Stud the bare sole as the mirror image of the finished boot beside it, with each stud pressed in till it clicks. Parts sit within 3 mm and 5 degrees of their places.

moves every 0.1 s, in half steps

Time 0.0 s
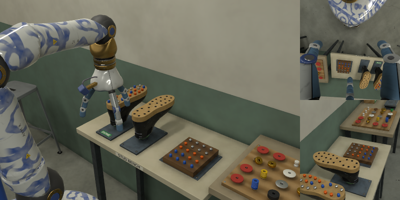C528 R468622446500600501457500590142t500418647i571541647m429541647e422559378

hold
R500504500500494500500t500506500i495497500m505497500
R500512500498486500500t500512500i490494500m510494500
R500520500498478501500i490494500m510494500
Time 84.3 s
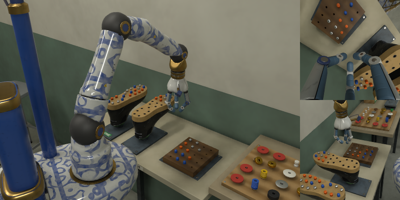C528 R526675542500600500414500551019t500482646i515509647m485509646e471572498

R536560420498512500500m499500500
R533566424500512500500
R529574431500512500500
R525578440499510498500
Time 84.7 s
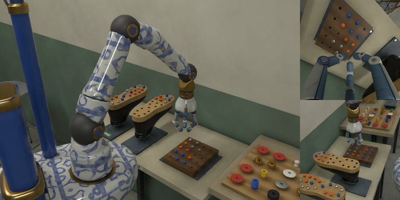C528 R533690525499600500419499559019t500482646i515509647m485509646e479575496

R519576457499508498500e537528517
R508568475500508500500e532530520
R502556490
R500544498
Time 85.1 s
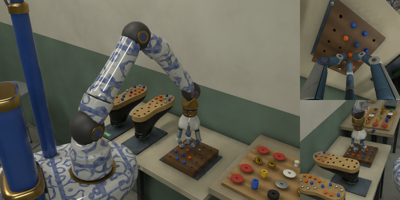C528 R536705519499600500422500563019t500482646i515509647m484509646e487581500

R500530500
R500518500
R500508500
hold
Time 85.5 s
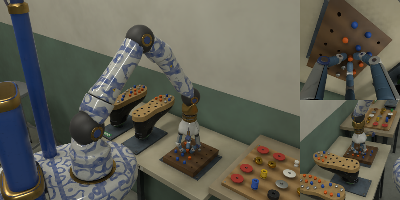C528 R536710519500600500422500563019t500482646i515509647m484509646e489584501

hold
Rt500505500i495498500m504498500
hold
Ri495497500
Rt500505500i495497500m499500500
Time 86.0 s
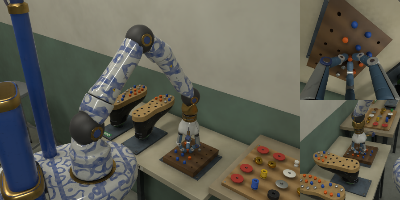C528 R536710519500600500422500563012t500487647i512507647m486508647e489584501

Rt500500499i499499499m501499499
Rt500503498i495497497m505497497
Rt500506496i492494494m510495495
Rt500508496i490493494m511494495
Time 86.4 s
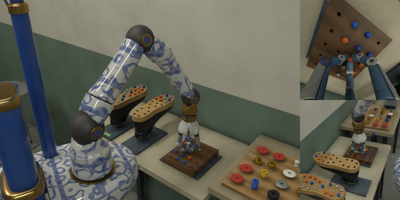C528 R536710519500600500422500563009t500488646i510506646m488507645e489584501

R500494500
R500486500m508495496
R500474500
R500462500t500506497i493495496m507496496
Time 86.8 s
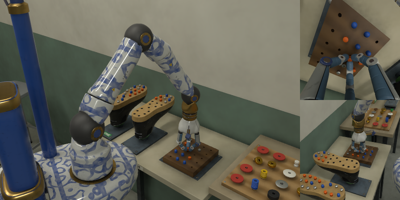C528 R536707519500600500422500563008t500488646i510506646m489506646e488582500

R497448503500498500500t500505498i495495497m505498497
R493432513
R483420527500496500500
R471416544500494500500t500506497i493495496m507496497e447468491
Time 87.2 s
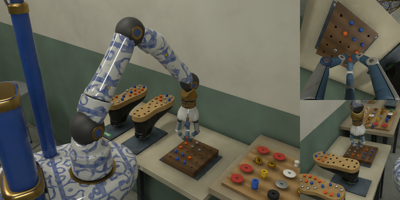C528 R534693522500600500421500561009t500488646i510506646m489506645e480575496

R461418559500492500500t500507497i492494496
R455426567498492501500t500508496i491494495m509495496
R452434573498492501500
R448444578500492500500
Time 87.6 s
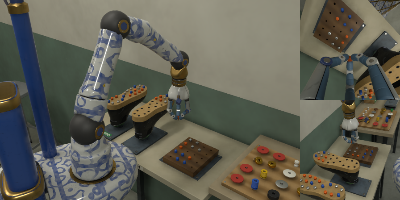C528 R526678534500600499418501557008t500488646i510506646m489506646e470570495

R445454582502492500500i491493494
R443468585500492502500
R440480588500492502500
R439492592500492500500e478518540
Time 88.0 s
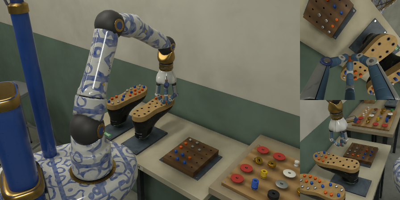C528 R513668553500600499415501552008t500488646i510506646m489506646e465571499

R442502587502492500500e481524545
R446510580502492500500
R458516562502494500500
R472520541502496500500i492493495
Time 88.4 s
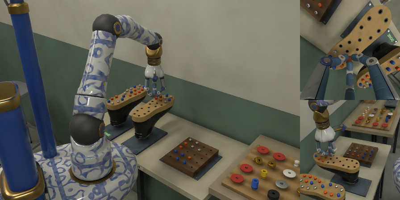C528 R500670572500600499411501546008t500488646i510506646m489506646e461576509

R485518521502496500500
hold
R500502500
hold
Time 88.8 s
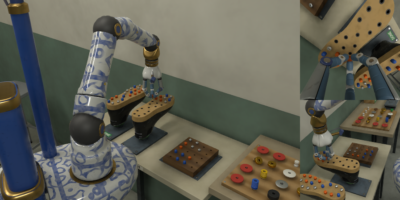C528 R498672575500600500411500545008t500488646i510505646m489506646e461578511

hold
hold
R500510500
R498522500
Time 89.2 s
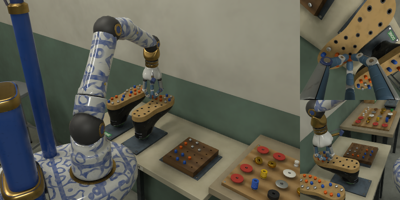C528 R498673575500600500411500545008t500488646i510505646m489506646e461578511

R500524502
R500518500
hold
hold
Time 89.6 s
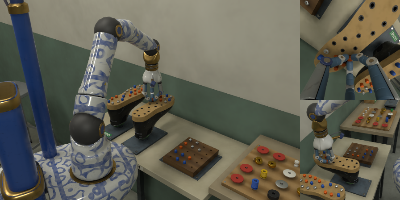C528 R498677575500600500411500545008t500488646i510505646m489506646e462579512

R500500500i493493495m508494495
hold
Rt500506497i494494496m506496496
R500502500t500502499i498498499m502499499
Rt500499500i500501500m500501500
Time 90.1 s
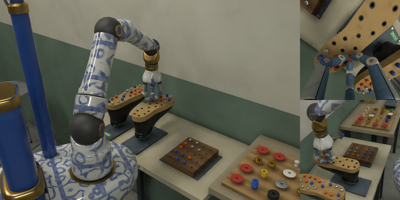C528 R498677575500600500411500545009t500487646i510505646m489506645e462579512

Rt500499500i501501500m499501500
Rt500498500i501501500m498501500
R500500500t500498500i502501500m498501500
Rm498501500
